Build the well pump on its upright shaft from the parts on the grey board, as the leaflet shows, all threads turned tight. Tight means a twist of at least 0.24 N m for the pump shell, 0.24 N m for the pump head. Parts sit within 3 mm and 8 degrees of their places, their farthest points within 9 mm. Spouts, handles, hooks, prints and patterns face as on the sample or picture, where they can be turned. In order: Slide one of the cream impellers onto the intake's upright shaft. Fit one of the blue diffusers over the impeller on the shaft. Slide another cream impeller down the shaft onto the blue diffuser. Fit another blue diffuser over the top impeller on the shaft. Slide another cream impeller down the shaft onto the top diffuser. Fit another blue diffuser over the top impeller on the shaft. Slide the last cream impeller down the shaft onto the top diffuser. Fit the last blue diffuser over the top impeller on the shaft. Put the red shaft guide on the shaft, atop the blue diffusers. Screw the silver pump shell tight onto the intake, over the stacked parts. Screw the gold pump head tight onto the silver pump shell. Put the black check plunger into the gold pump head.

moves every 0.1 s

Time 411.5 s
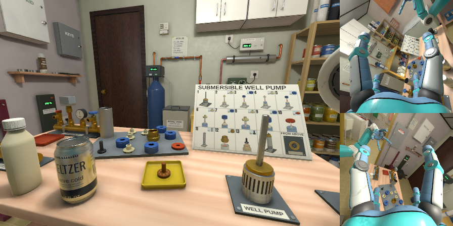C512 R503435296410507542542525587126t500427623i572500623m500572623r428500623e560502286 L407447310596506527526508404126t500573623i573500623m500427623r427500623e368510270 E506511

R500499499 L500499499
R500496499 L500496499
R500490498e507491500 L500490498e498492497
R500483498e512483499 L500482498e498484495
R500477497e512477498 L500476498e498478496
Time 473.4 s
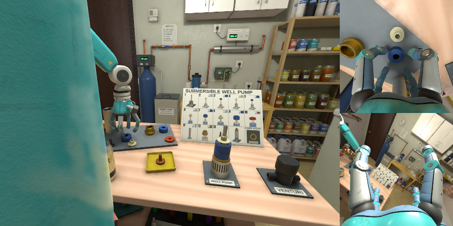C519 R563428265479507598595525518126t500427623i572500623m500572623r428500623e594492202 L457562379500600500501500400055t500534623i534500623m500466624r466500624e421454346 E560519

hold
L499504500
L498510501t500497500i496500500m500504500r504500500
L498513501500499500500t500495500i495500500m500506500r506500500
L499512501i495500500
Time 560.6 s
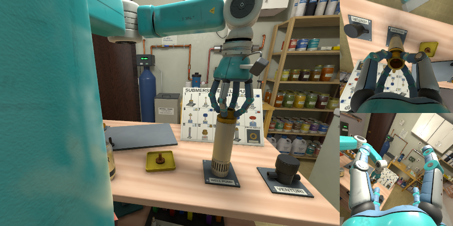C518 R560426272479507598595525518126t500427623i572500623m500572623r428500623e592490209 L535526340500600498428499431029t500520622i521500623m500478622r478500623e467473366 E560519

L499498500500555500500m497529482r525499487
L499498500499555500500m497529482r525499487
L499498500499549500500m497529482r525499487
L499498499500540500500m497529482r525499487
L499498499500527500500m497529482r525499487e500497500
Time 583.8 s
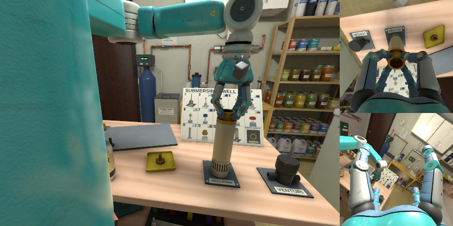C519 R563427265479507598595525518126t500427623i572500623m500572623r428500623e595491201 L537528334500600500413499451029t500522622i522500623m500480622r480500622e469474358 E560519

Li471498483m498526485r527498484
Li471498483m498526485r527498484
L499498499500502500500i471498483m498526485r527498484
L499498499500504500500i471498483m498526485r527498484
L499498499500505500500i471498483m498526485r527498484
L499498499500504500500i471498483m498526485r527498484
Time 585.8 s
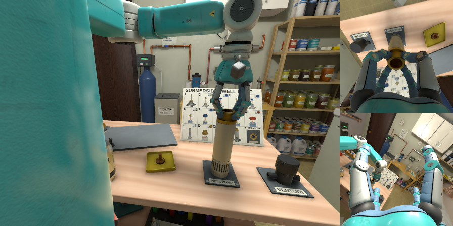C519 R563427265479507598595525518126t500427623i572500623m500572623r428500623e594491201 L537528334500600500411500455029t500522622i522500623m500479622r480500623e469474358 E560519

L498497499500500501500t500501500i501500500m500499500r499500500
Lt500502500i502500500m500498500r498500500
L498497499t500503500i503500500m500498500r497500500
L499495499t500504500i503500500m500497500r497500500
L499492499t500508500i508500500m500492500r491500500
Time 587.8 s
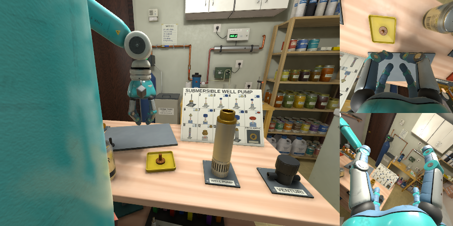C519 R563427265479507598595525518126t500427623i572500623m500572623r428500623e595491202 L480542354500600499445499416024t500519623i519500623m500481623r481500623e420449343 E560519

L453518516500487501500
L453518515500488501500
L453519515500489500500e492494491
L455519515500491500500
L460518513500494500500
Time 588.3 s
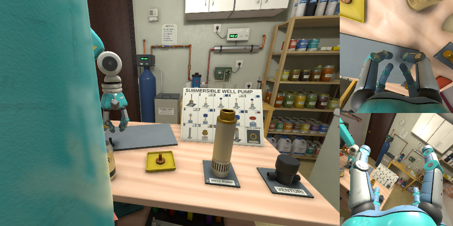C519 R563427265479507598595525518126t500427623i572500623m500572623r428500623e595491202 L454552363500600499465499406025t500519623i519500623m500481623r481500623e415444338 E560519

L470515509501497500500
L482512506
L492507503
hold
hold
L500499499
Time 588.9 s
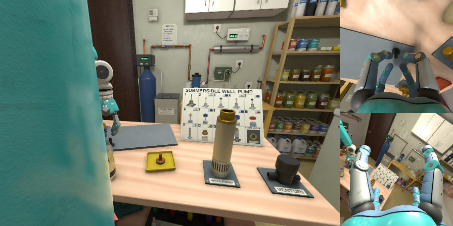C519 R563427265479507598595525518126t500427623i572500623m500572623r428500623e595491202 L445558366500600500467500406025t500519623i519500623m500481623r481500623e415445338 E560519

hold
L500504501
L500509502t500498500i497500500m500502500r502500500
L499512502t500495500i495500500m500505500r505500500
L499513501i495500500
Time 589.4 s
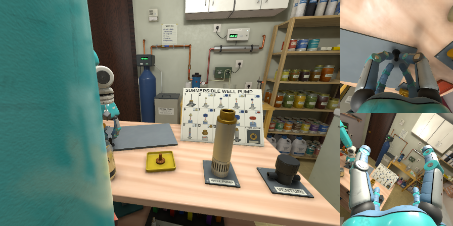C519 R563427265479507598595525518126t500427623i572500623m500572623r428500623e595491202 L445562367500600500467500406022t500518623i518500623m500482623r482500623e416448340 E560519

L499510500t500495500i494500500m500505500r505500500
L499507500t500495500i494500500m500505500r505500500
L499503500t500495500i494500500m500505500r505500500
Lt500495500i494500500m500505500r505500500
Lt500495500i494500500m500505500r506500500
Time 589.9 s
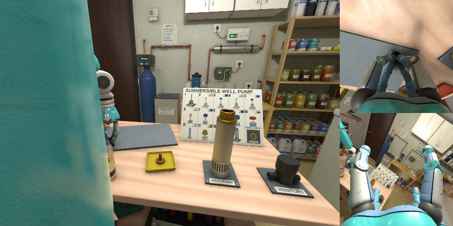C519 R563427265479507598595525518126t500427623i572500623m500572623r428500623e595491202 L445566367500600500467500405008t500510623i510500624m500489624r489500624e417450342 E560519

Lt500499500i497500499m500501499r502500499
Lt500497498i493500496m500507496r507500496
L500500500t500493495i488500492m500512493r512500493
L500499500t500491494i486500491m500514492r514500491
L500493500r514500492
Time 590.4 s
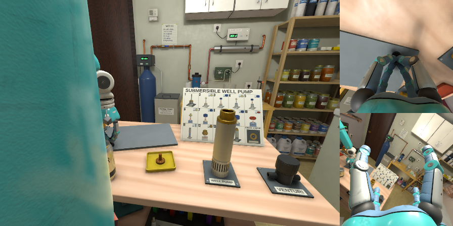C519 R563427265479507598595525518126t500427623i572500623m500572623r428500623e595491202 L445566367500600500467500406005t500508622i508500623m500490623r490500623e417450342 E560519

L501485499500499500500
L508476497500498500500t500493496
L517469494500497500500
L528468490500494500500
L539471487500491500500
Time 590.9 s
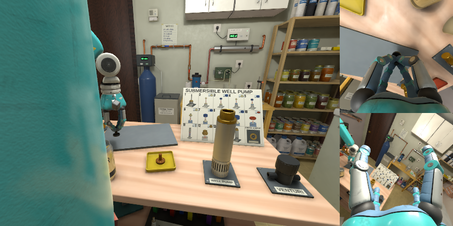C519 R563427265479507598595525518126t500427623i572500623m500572623r428500623e595491202 L453553364500600500472500404005t500508622i508500623m500490623r490500623e416444338 E560519

L544474485500490500500
L546475484500489500500
L546476484500487500500
L546477484500486500500
L547477484500486499500
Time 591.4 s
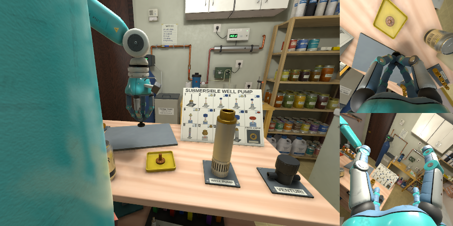C519 R563427265479507598595525518126t500427623i572500623m500572623r428500623e595491202 L480539355499600500497500400005t500508622i508500623m500490623r490500623e419447342 E560519

L547477483500485499500
L546477483500485500500
L546477484500486500500
L546476484500486499500e536522520
L546476483500487500500e542518518
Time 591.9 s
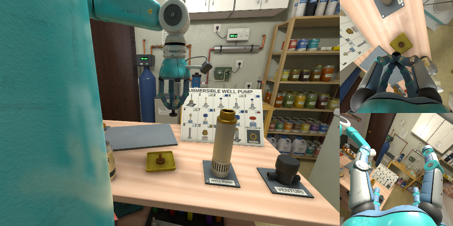C519 R563427265479507598595525518126t500427623i572500623m500572623r428500623e595491202 L506526345500600499524500403005t500508622i508500623m500490623r490500623e433460353 E560519

L546476483500488500500e545519516
L546477484500489500500e549516512
L544480485500491499500
L540483485500493499500
L531490488
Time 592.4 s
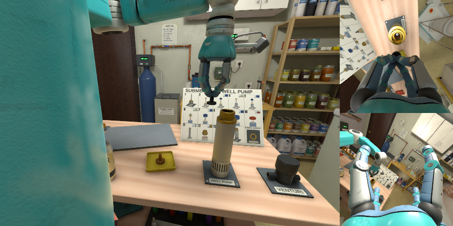C519 R563427265479507598595525518126t500427623i572500623m500572623r428500623e595491202 L530516337500600499540499408005t500508622i508500623m500490623r490500623e459468359 E560519

L520499492500499500500
L509502496
L502500499
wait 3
Li488499493m499514492r514499492
hold
L499499500
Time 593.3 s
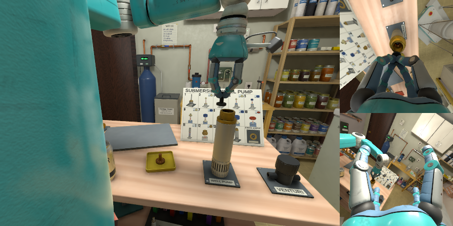C519 R563427265479507598595525518126t500427623i572500623m500572623r428500623e595491202 L534516336500600499540499408005t500508622i508500623m500490623r490500623e465469359 E560519

Li488499493m499513492r514499492
Li488499493m499513492r514499492
Li488499493m499513492r514499492
Li488499493m499513493r514499492
L501499498501500500500i488499493m499513493r514499492
L504500496i488499493m499513493r514499492
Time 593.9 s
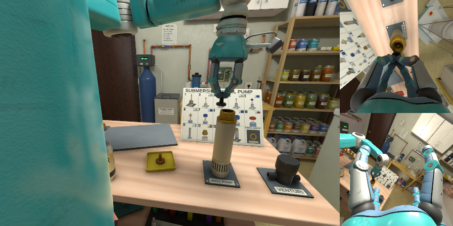C519 R563427265479507598595525518126t500427623i572500623m500572623r428500623e595491202 L534517336500600499540500408005t500508622i508500623m500490623r490500623e466469359 E560519

L507500494i488499493m499513493r514499492
L508501494501500501500i488499493m499513493r514499492
L507503494i488499493m499513493r514499492
L503506496i488499493m498513493r514499492
L500509498i488499493m498513493r514499492
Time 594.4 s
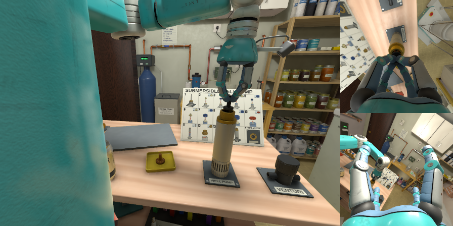C519 R563427265479507598595525518126t500427623i572500623m500572623r428500623e594491202 L538519333499600500540501408005t500508622i508500623m500490623r490500623e471471358 E560519

L499510500i488499493m498513493r514499492
L500509500i488499493m498513493r514499492
L500507499i488499493m498513493r514499492
L499505499t500496498i492499496m499508496r509499496
Lt500499499i499500499m500501499r502500499
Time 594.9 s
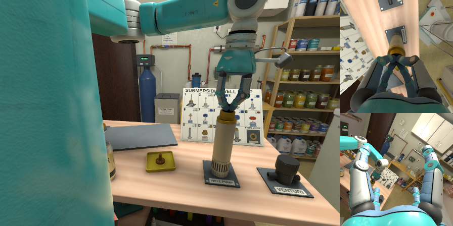C519 R563427265479507598595525518126t500427623i572500623m500572623r428500623e595491202 L538524333499600500540501408005t500508622i508500623m500490623r490500623e471473358 E560519

L499500500t500501500i501500500m500499500r499500500
Lt500502500i502500500m500498500r498500500
Lt500503500i503500500m500497500r497500500
hold
Lt500501500m500499500
L499495499t500506500i507500500m500495500r495500500
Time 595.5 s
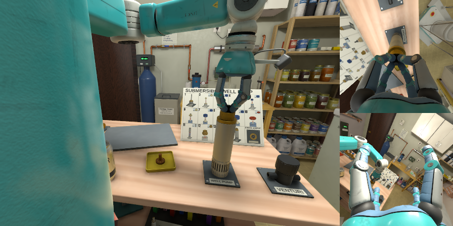C519 R563427265479507598595525518126t500427623i572500623m500572623r428500623e595491202 L538524333499600500540501408012t500512622i512500623m500486623r486500623e471474358 E560519

L499487499t500514501i515500500m500487500r487500500
L499479499501500499500t500522501i523500500m500478500r479500500
L499472499502500498500t500527500i528500500m500473500r473500500
L497468498502500496500t500527500i529500500m500471500r472500500
L493469496504500494500
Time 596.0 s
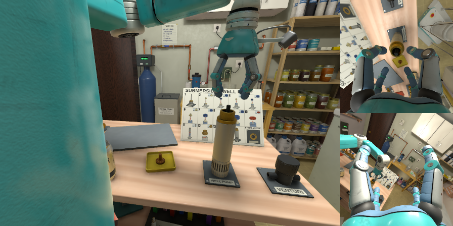C519 R563427265479507598595525518126t500427623i572500623m500572623r428500623e595491202 L537513333502600503540502408068t500541623i540500624m500460623r461500624e470468358 E560519

L489472493505500492500r488500499
L486475490506500491500
L485478489505500492500
L486482491503500494500
L489488493502500497500
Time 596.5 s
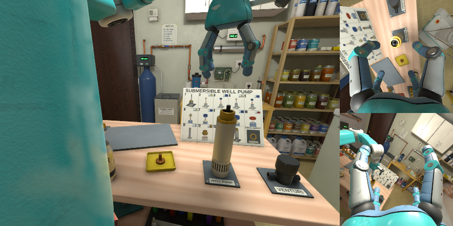C519 R563427265479507598595525518126t500427623i572500623m500572623r428500623e595491202 L531500329516598512540504409090t500551623i552500623m500448623r449500623e461461358 E560519

L494494496
hold
L500499500500500500500
hold
hold
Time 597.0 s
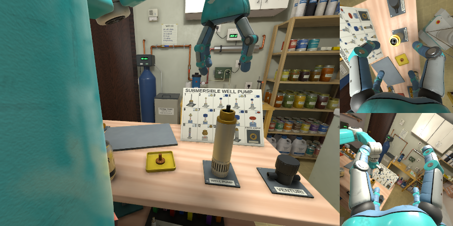C519 R563427265479507598595525518126t500427623i572500623m500572623r428500623e595491202 L530499328517598513540505409090t500551623i552500623m500448623r449500623e460461358 E560519

hold
hold
hold
hold
hold
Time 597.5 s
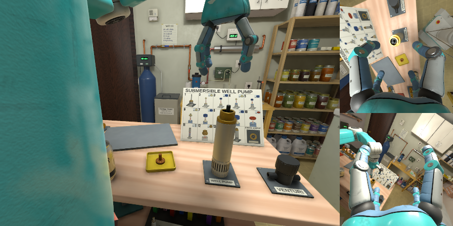C519 R563427265479507598595525518126t500427623i572500623m500572623r428500623e595491202 L530499328517598513540505409090t500551623i552500623m500448623r449500623e460461358 E560519

done
